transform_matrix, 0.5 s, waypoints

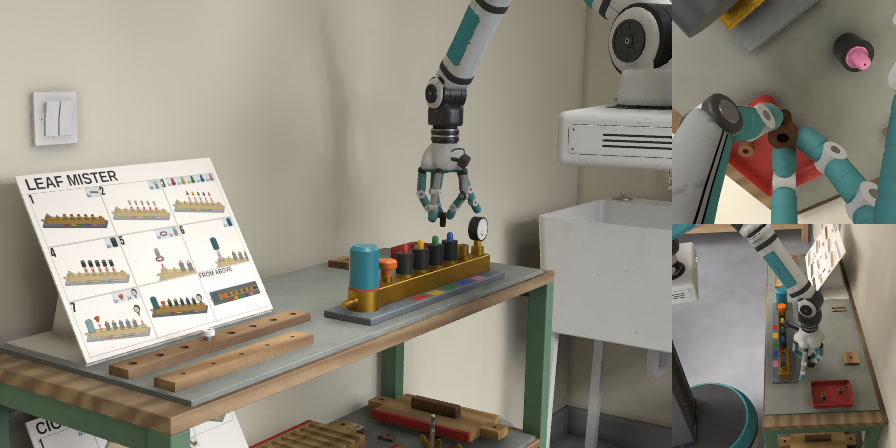R 523 -327 136, -1 1 -100, 98 -19 -1, 16, tips 0 -15 146, 98 -32 141, 9 13 146, -10 14 146, -95 -31 143. Camera -163 1670 441, 42 -89 -16, -90 -43 1
matrix: 0.188 0.982 -0.005 0.523 0.982 -0.188 0.005 -0.327 0.004 -0.006 -1.000 0.136; gripper: 0.016; thumb: 0.000 -0.015 0.146; index: 0.098 -0.032 0.141; middle: 0.009 0.013 0.146; ring: -0.010 0.014 0.146; little: -0.095 -0.031 0.143

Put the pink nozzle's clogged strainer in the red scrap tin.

matrix: 0.189 0.982 0.000 0.569 0.982 -0.189 -0.001 -0.404 -0.001 0.001 -1.000 0.089; gripper: 0.001; thumb: 0.000 -0.003 0.139; index: 0.090 -0.029 0.144; middle: 0.003 0.004 0.141; ring: -0.004 0.004 0.140; little: -0.100 -0.032 0.140
